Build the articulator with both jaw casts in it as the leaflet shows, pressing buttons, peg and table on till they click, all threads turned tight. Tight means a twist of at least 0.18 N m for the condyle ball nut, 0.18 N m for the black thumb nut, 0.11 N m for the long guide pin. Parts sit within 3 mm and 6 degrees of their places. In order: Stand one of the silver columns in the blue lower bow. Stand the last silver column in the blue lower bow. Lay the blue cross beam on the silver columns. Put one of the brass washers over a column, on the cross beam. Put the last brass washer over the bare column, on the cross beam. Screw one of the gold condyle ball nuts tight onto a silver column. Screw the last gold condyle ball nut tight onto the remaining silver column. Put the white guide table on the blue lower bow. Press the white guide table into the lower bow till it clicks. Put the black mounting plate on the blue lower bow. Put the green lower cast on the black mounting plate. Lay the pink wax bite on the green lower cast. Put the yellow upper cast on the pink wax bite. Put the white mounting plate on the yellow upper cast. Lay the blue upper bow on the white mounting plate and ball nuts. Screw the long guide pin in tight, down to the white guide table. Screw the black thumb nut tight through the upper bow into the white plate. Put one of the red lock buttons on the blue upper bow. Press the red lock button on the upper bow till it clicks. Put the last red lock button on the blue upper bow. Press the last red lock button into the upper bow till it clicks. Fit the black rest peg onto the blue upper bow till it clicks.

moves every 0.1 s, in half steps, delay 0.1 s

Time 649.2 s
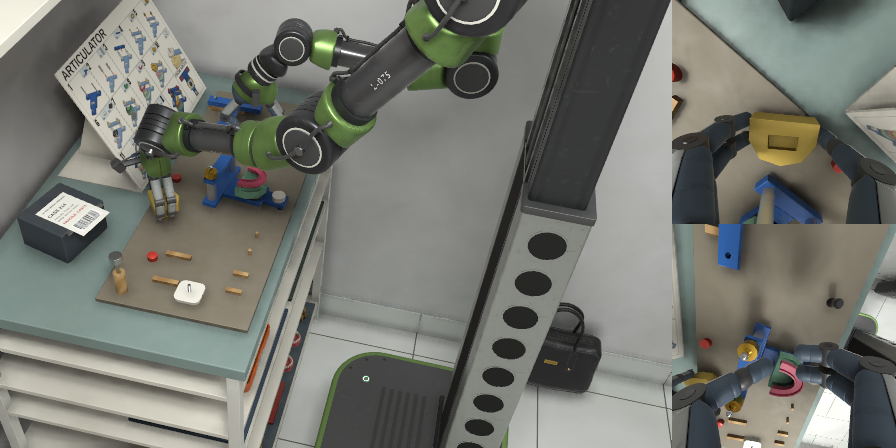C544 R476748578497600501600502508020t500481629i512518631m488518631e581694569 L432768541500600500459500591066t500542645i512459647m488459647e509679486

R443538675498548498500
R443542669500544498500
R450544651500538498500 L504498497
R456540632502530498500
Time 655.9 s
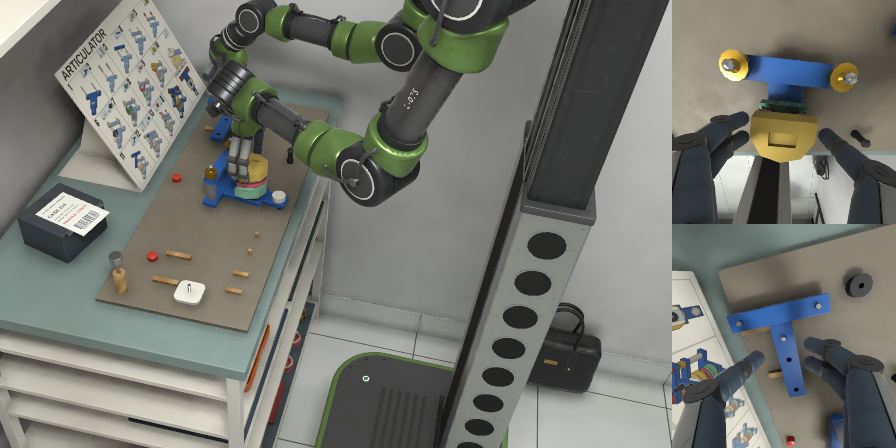C544 R459760626500600500595500467043t500469646i512530647m488529647e552690582 L476751557501600500530500595076t500547645i512454647m488454647e533690481

L493458467500498500500t500495500i500504500m500504500
L482470432500496500500t500495500i500504500m500505500
L470484396500494500500t500496500i500505500m500505500
L462496365500492500500t500497500m500505500
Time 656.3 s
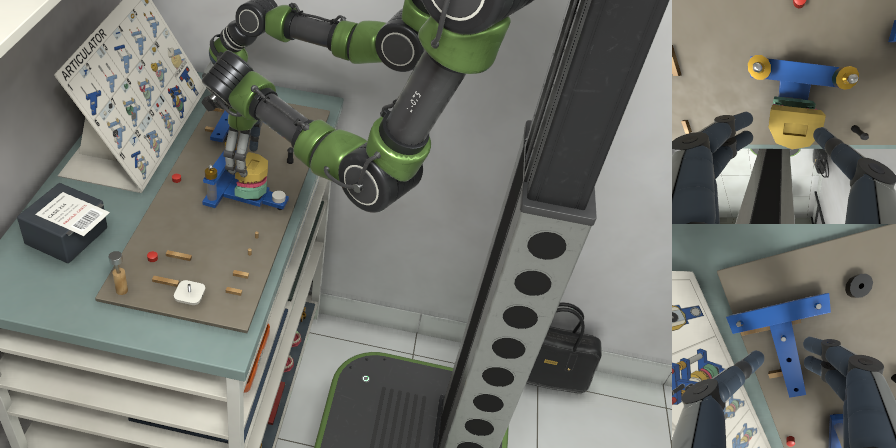C544 R459760627500600500595500467043t500469646i512529647m488529647e552690582 L474745551501600500529500596065t500541646i512459647m488459647e534691478

R502496498 L456508348500490500500t500497499m500502499
L454518338500490500500t500492499i500505499m500505499
L454524338498490502500t500499500i500501500m500501500
L454532338498490502500
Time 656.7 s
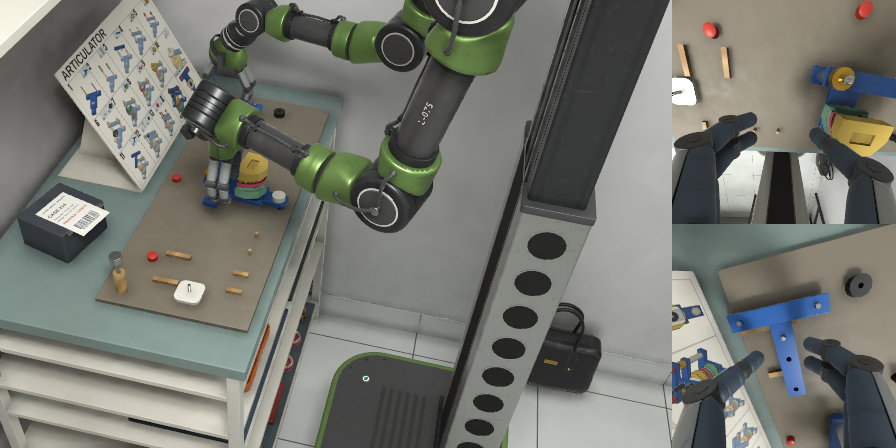C544 R459760626500600500595500467043t500469646i512529647m488529647e552690582 L467747528501600501524499597054t500535645i512464647m488464646e538692470

L454538340498490502500i500499500
L455544342498490500500t500502500
L459548353498492500500
L463548371498492500500
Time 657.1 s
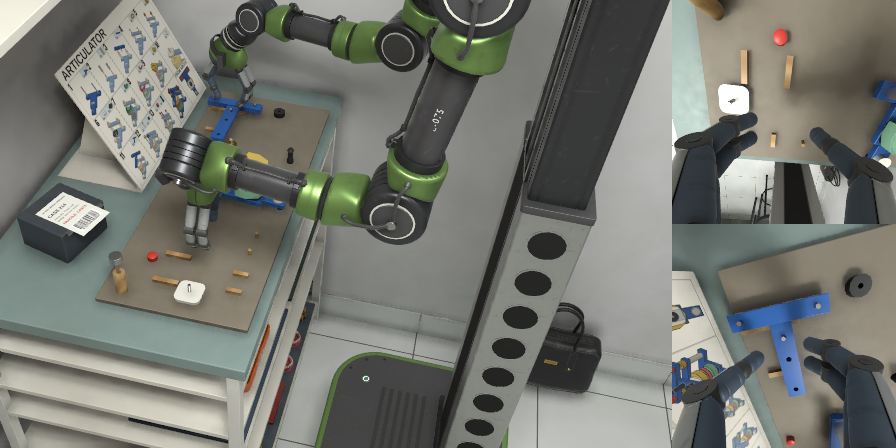C544 R459760626500600500595500467043t500469646i512529647m488529647e552690582 L460753503500600501518499598057t500538646i512463647m488463647e541693465

L471544398
L479536427
L488526453
L495514475
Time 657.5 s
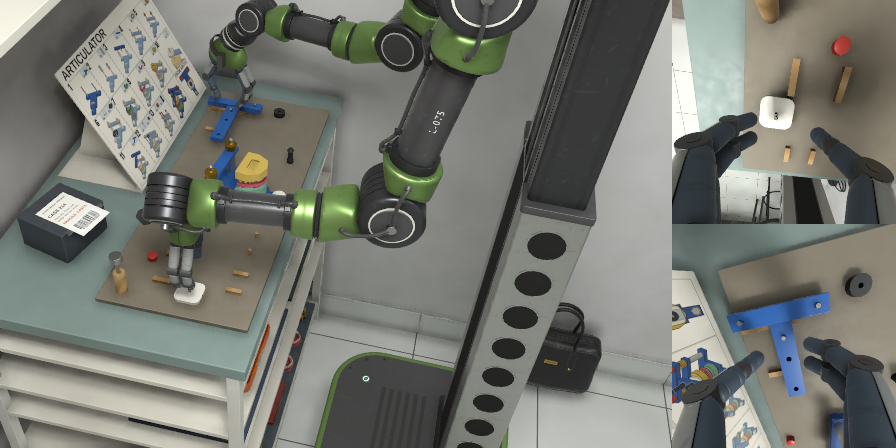C544 R459760626500600500595500467043t500469646i512529647m488529647e552690582 L455760487500600500516500599058t500538645i512463647m488463647e538693463

hold
hold
hold
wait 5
L502498502
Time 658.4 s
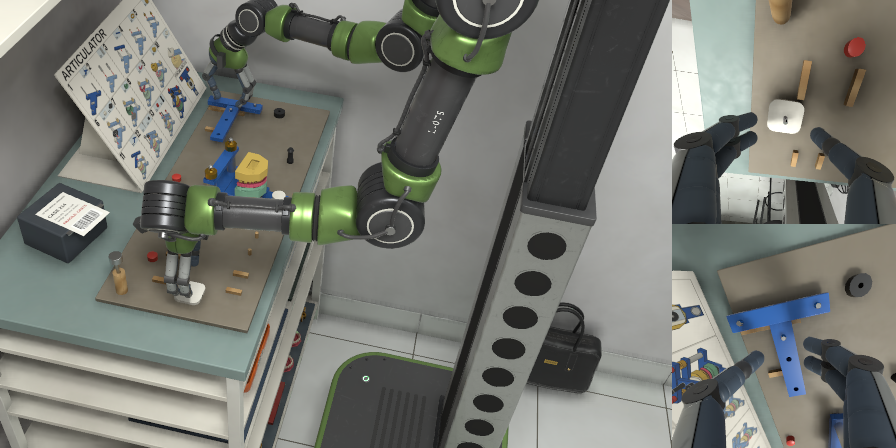C544 R459760626500600500595500467043t500469646i512529647m488529647e552690582 L454761485500600500516500599058t500538645i512463647m488463647e537693462

hold
hold
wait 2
L504514499500504500500
L504530501502508500500
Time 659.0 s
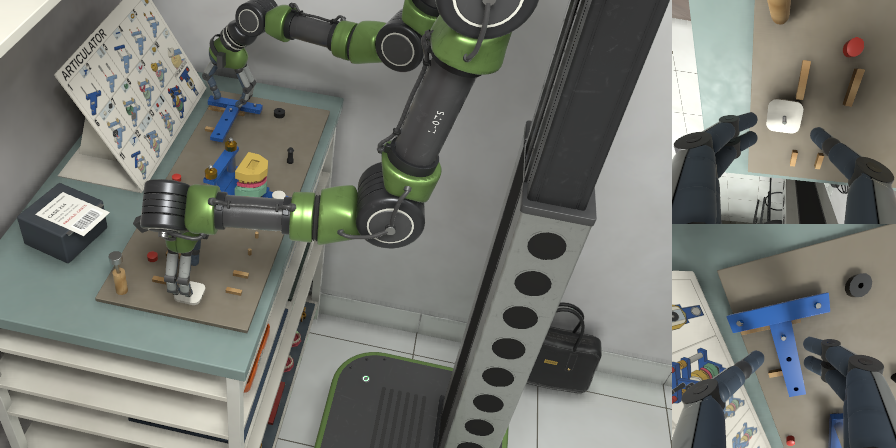C544 R459760626500600500595500467043t500469646i512529647m488529647e552690582 L454761485500600500516500599058t500538645i512463647m488463647e537693462

L504546501502510500500
L502550502
L502544500
L502534500
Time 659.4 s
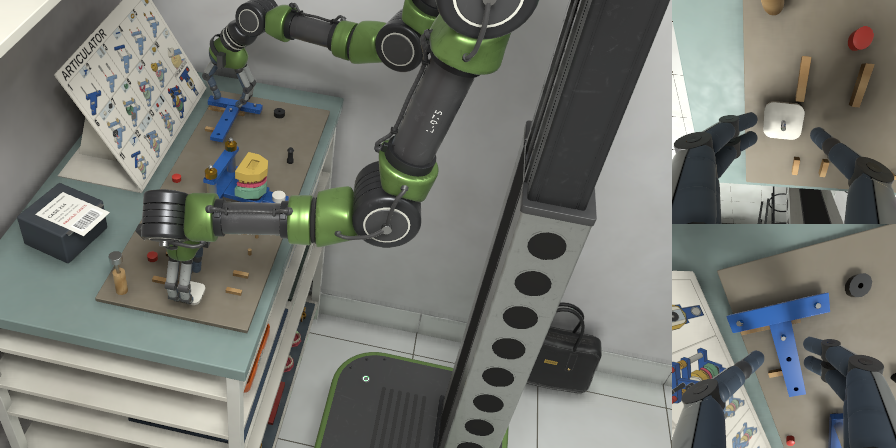C544 R459760626500600500595500467043t500469646i512529647m488529647e552690582 L455767485500600500520500598058t500538645i512463647m488463647e536692462

hold
hold
L502502500
Lt500496500i500504500m500504500
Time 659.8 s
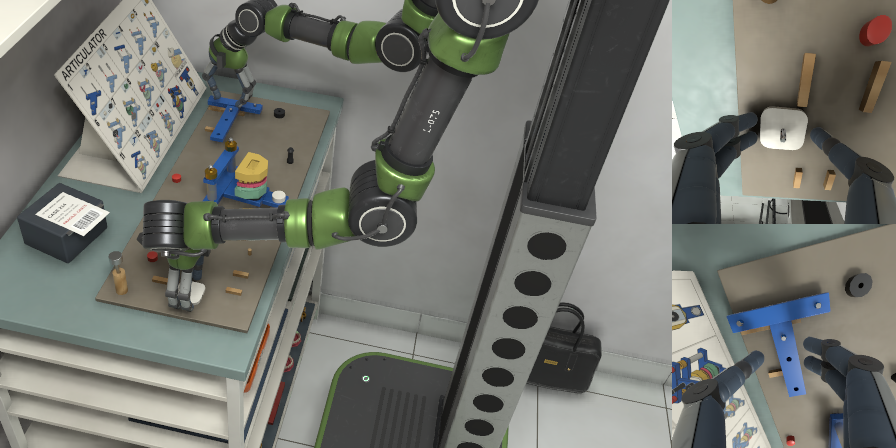C544 R459760626500600500595500467043t500469646i512529647m488529647e552690582 L455771485500600501520499598058t500538645i512463647m488463647e535692462

Lt500495500i500505500m500505500
Lt500495500i500505500m500505500
Lt500495500i500505500m500505500
Lt500495500i500505500m500505500
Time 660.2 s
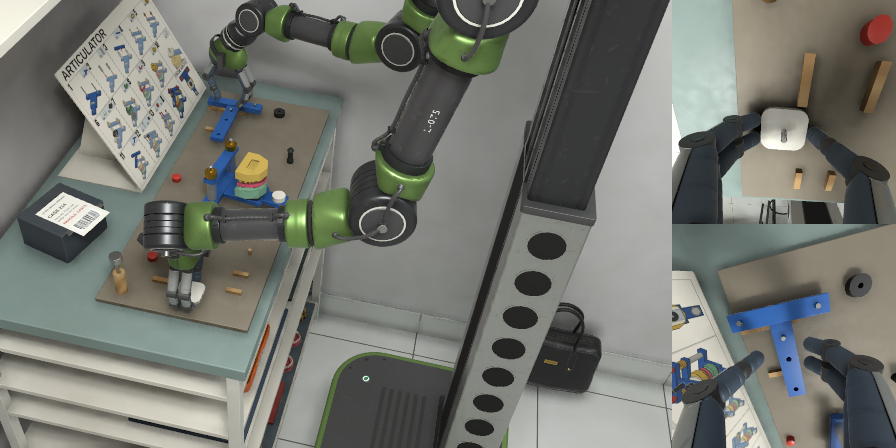C544 R459760626500600500595500467043t500469646i512529647m488529647e552690582 L455771485500600501520499598048t500533646i512468647m488468647e534692462

Lt500499500i500501500m500501500
Lt500497499i500502499m500503499
Lt500493499i500505499m500505499
Lt500491498i500506499m500506499
Li500506499m500506499
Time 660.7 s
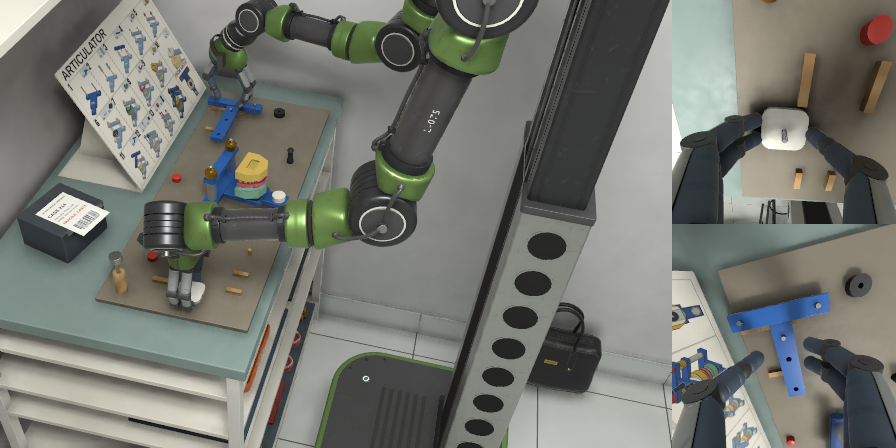C544 R459760626500600500595500467043t500469646i512529647m488529647e552690582 L455771485500600501520499598046t500532645i512469646m488469647e534692462

Lm500507499
Li500507499
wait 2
L502480500
L503460504500502500500
L511434524
L521420553500504500500
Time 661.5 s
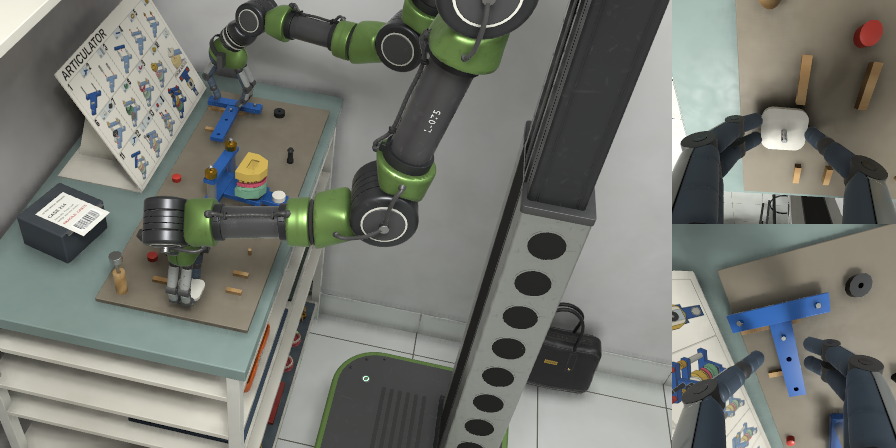C544 R459760626500600500595500467043t500469646i512529647m488529647e552690582 L455768486500600501521499598045t500531645i512469647m488469647e535692462

L533414591500506500500
L544416622500506500500
L550426643500508500500
L555434654500508500500
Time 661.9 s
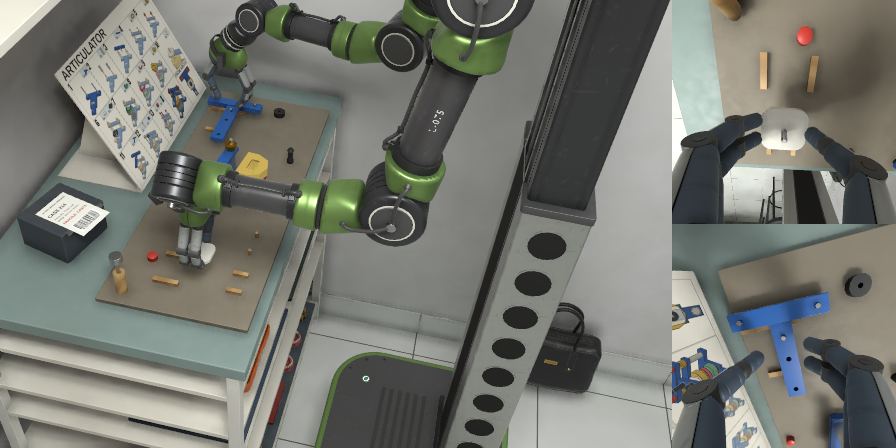C544 R459760626500600500595500467043t500469646i512529647m488529647e552690582 L460755500500600500523500597045t500531645i512469647m488469647e539693464

L556446662500508500500
L559456663502508500500
L559466665502508500500
L559474663
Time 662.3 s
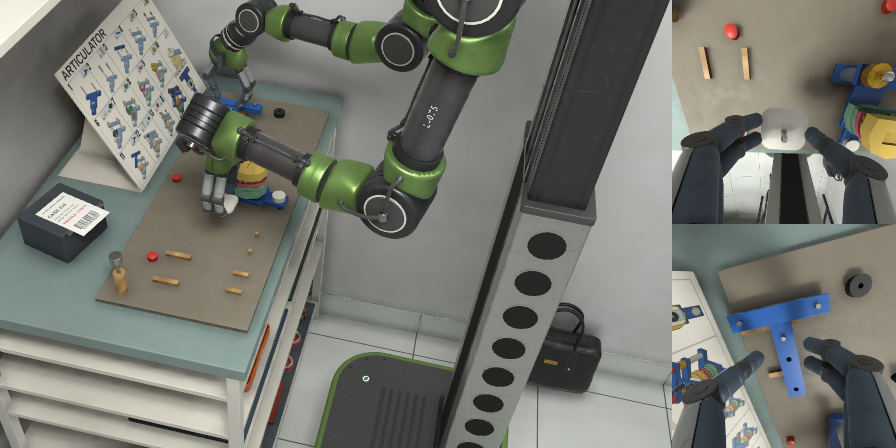C544 R459760626500600500595500467043t500469646i512529647m488529647e552690582 L468747525500600499528501596045t500531645i512469647m488469647e540693468

L554486652502506500500
L546496633
L536504603502504500500
L527508572
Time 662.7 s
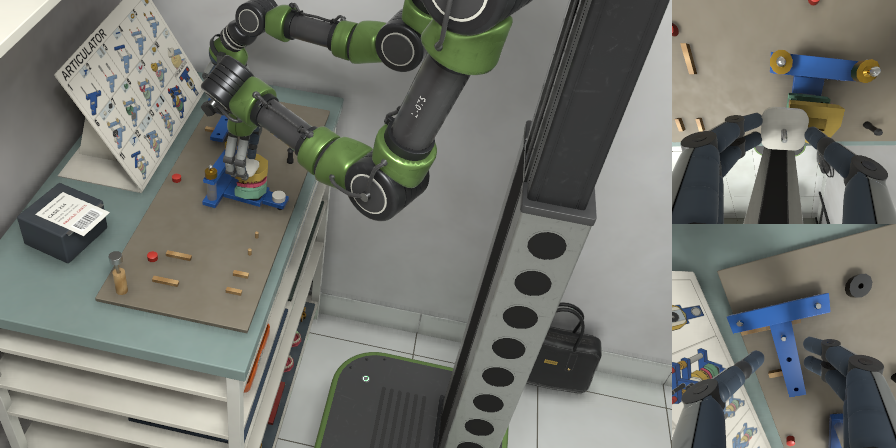C544 R459760627500600500595500467043t500469646i512529647m488529647e552690582 L476745549500600499531501595045t500531645i512469647m488469647e537692475

L516506539
hold
hold
L502498500
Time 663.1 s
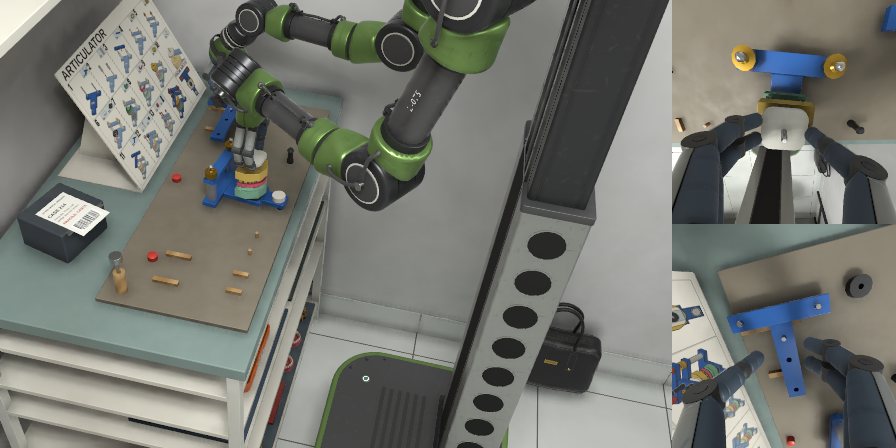C544 R459760627500600500595500467043t500469646i512529647m488529647e552690582 L478746556500600500531500595045t500531645i512469647m488469647e535691479

hold
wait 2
L502506500502500502500
L502516500502498502500
R502498498 L504522497
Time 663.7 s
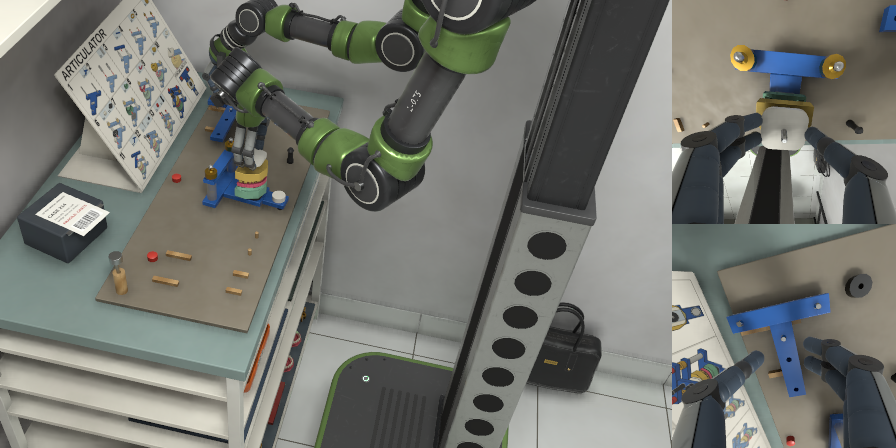C544 R459760627500600500595500467043t500469646i512529647m488529647e552690582 L478746556500600500531500595045t500531645i512469647m488469647e535691479

L504520497
L504514497502500500500
hold
L502504498
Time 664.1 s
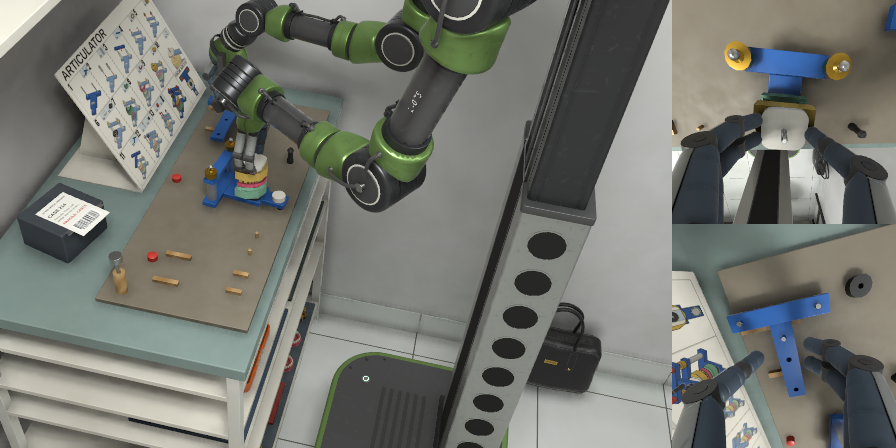C544 R459760626500600500595500467043t500469646i512529647m488529647e552690582 L478749556500600501531499595045t500531645i512469647m488469647e535691479

hold
hold
R502514500 L502502498t500487497i500511498m500511498
R504530499 L502498498i500510498
R504544499 Lt500496499i500503499m500503499
